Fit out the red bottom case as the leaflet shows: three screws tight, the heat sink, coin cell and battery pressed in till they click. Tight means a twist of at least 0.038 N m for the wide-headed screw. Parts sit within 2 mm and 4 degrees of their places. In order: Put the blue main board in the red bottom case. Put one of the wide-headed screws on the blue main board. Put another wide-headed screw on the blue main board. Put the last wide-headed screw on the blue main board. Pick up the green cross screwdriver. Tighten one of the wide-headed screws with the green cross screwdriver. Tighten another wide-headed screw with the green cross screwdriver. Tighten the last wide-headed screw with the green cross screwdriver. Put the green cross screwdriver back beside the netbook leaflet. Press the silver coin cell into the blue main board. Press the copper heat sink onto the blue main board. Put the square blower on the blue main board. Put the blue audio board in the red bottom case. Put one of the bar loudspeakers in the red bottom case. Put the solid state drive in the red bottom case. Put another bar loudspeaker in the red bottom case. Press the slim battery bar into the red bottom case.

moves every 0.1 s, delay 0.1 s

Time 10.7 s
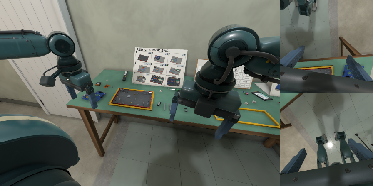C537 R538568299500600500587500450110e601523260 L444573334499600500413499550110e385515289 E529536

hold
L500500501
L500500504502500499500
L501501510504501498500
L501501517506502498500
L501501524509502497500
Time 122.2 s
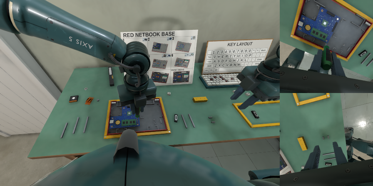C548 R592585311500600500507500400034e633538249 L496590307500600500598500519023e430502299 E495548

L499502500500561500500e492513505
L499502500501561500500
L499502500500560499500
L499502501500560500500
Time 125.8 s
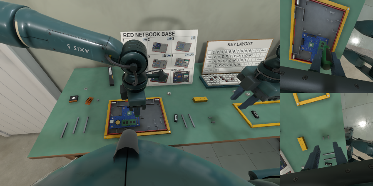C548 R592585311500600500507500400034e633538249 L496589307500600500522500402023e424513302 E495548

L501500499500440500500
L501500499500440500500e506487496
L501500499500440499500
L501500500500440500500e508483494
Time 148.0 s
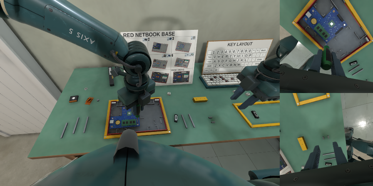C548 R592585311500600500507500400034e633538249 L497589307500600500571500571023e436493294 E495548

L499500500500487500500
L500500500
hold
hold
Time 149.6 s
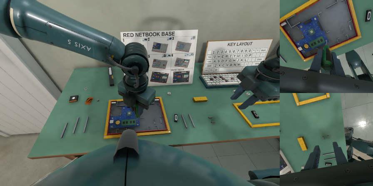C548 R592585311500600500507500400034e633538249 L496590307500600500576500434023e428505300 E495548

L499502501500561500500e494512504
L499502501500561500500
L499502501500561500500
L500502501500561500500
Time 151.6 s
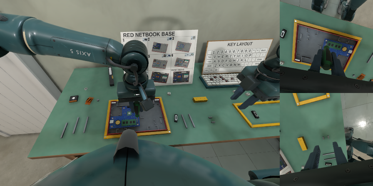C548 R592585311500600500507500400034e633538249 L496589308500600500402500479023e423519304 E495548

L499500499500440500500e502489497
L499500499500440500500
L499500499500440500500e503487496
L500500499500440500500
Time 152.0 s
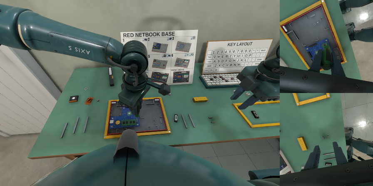C548 R592585311500600500507500400034e633538249 L496589307500600500456500410023e424514303 E495548

L500500499500440500500
L501499499500440499500e505486495
L500500499500440500500
L501500499499440500500
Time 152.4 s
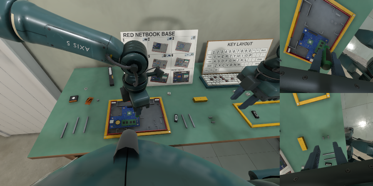C549 R592585311500600500507500400034e633538249 L496589307500600500543500410023e426508301 E495548

L501500499499440500500e508486495
L501500499500440500500
L501500500500440500500
L501500500500440500500e511483492
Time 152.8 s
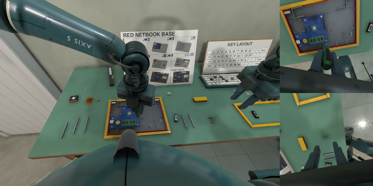C548 R592585311500600500507500400034e633538249 L496589307500600500597500477023e430502299 E495548

L501499500500440500500
L501499500500440500500
L501500501499440500500
L501500501499444500500
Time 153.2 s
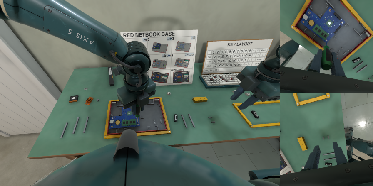C548 R592585311500600500507500400034e633538249 L497589307500600500579500562023e435495295 E495548

L500500501500465500500
hold
L500500500500498500500
hold
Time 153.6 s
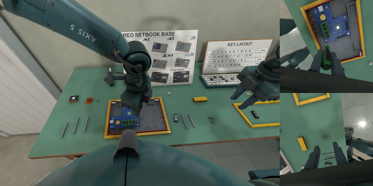C548 R592585311500600500507500400034e633538249 L497589307500600500546500589023e438491292 E495548

hold
L500503500
L500505499500504501500
L500504499500525501500
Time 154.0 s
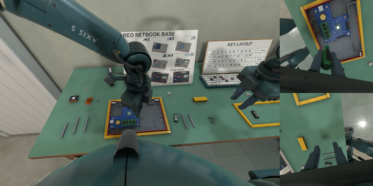C548 R592585311500600500507500400034e633538249 L497590307500600500546500589023e439491292 E495548

L499502499500547500500
L498502499500558500500e486516510
L498502499500561500500
L499502500500561500500
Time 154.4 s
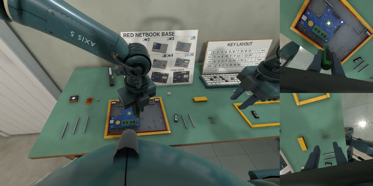C548 R592585311500600500507500400034e633538249 L497590307500600501592500540023e435495295 E495548

L499502500499561500500
L499502500499561500500
L499502500500561500500e491515506
L499502500500560500500
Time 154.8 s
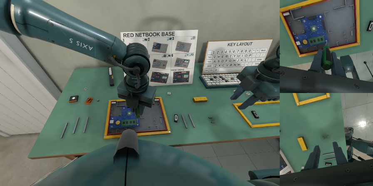C548 R592585311500600500507500400034e633538249 L496590307499600500588501453023e430503299 E495548

L499502501500560500500
L499502501499561500500
L499502501499557500500e494513504
L499502501500536500500
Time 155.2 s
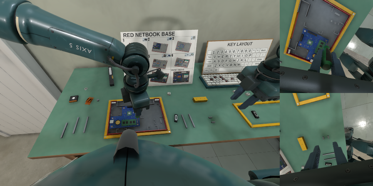C548 R592585311500600500507500400034e633538249 L496590307499600500519500402023e427509302 E495548

L499502500500514500500
hold
hold
L500502501500525500500
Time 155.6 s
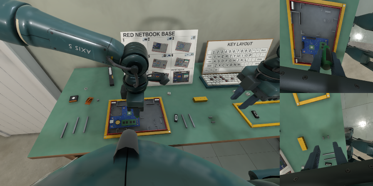C548 R592585311500600500507500400034e633538249 L496590307500600500497500400023e426511302 E495548

L500502501500550500500
L500502501500559500500e496510503
L500502501500556500500
L500502501500536500500
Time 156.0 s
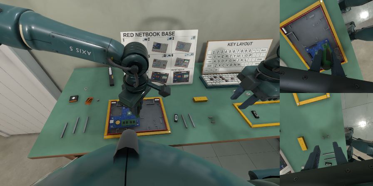C548 R592585311500600500507500400034e633538249 L496590307500600500435500424023e425514303 E495548

L500502501500514500500
hold
hold
L500502500500520500500
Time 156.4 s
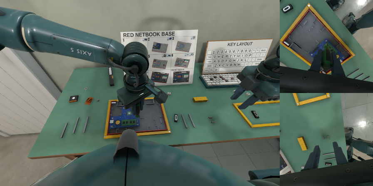C548 R592585311500600500507500400034e633538249 L496590308500600500420500439023e425515303 E495548

L500502500500540500500
L500502500500548500500
L500502500500546500500
L500502500500530500500
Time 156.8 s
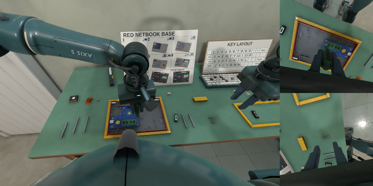C548 R592585311500600500507500400034e633538249 L496590308500600500401500489023e424518304 E495548

hold
hold
hold
L500492503e500493498
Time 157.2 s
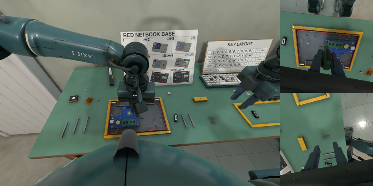C548 R592585311500600500507500400034e633538249 L496590308500600500400500507023e424520304 E495548

L500484505500498500500
L500484506500483500500
L499492505499465500500
L499496506500456500500
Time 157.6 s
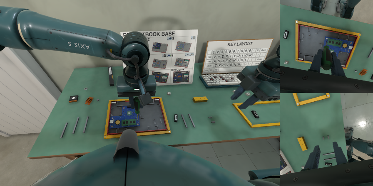C548 R592585311500600500507500400034e633538249 L496585309500600500401500489023e424516303 E495548

L500498506500453500500e503489497
L500498506500453500500e504488497
L500498507500452500500e503489497
L499499508500452500500
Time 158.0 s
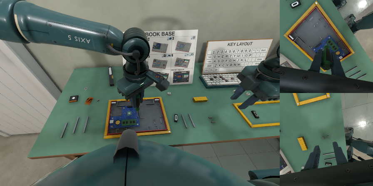C548 R592585311500600500507500400034e633538249 L496584312500600500431500428023e424512302 E495548

L499500508500452500500
L500500509500452500500
L500500509500452500500
L500500508500453500500e505489496
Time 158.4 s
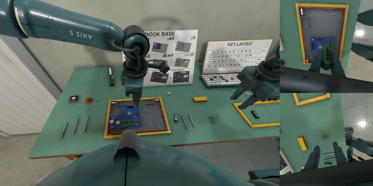C548 R592585311500600500507500400034e633538249 L496584316500600499496499400023e426509301 E495548

L499500508500453500500e506488496
L499499508500452500500e506489496
L499500509500452500500
L500500509500452500500
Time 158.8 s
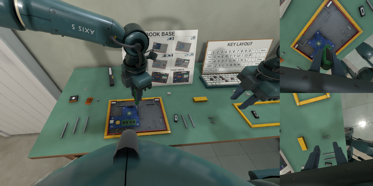C548 R592585311500600500507500400034e633538249 L496584319500600499563499422023e428505300 E495548

L500500508500452500500
L500500508500452500500
L499500509500453501500
L499500509500453501500e511488495
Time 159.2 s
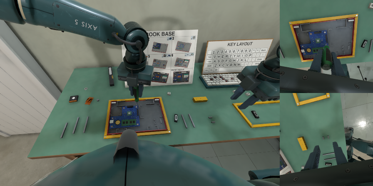C548 R592585311500600500507500400034e633538249 L496584323500600499598500483023e431501299 E495548

L500500508500452500500e512487494
L500499508501452500500
L499500508500452500500
L499500508500452500500
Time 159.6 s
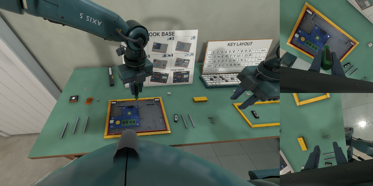C548 R592585311500600500507500400034e633538249 L495584327500600500586500551023e436496296 E495548

L499500508500453500500
L500501507500456500500
L500502506500462500500
L500506504500475500500
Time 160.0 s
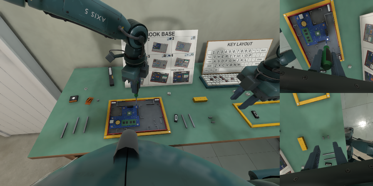C548 R592585311500600500507500400034e633538249 L495584330500600500534500594023e441493294 E495548

L499509503500487500500
L500507502500495500500
hold
hold
